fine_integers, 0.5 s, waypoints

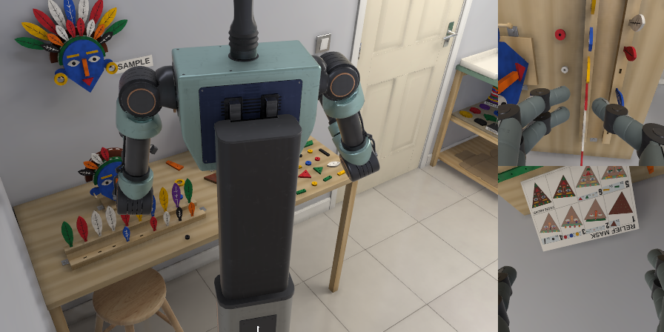R 527 -239 1225, 77 19 -60, -15 98 12, 126, tips 0 -75 146, 12 74 147, -12 74 147. L 399 315 981, 0 15 -99, -94 -34 -5, 21, tips 0 20 145, 12 -19 146, -12 -19 146. Base. Camera -938 203 1979, 79 -18 -58, -21 -98 1
52688,-23859,122511,-1050,22255,2148,12610,0,-7491,14557,1151,7367,14672,-1151,7368,14672,39918,31548,98085,-24702,17312,1263,2143,0,1967,14505,1151,-1894,14624,-1151,-1877,14617,0,0,0

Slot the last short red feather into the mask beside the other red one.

52715,-23832,122499,-1015,22291,2219,12610,0,-7487,14559,1151,7360,14675,-1152,7360,14675,33779,26719,89585,-24854,17329,2025,2212,0,1977,14503,1152,-1834,14615,-1151,-1888,14612,52,32,-13
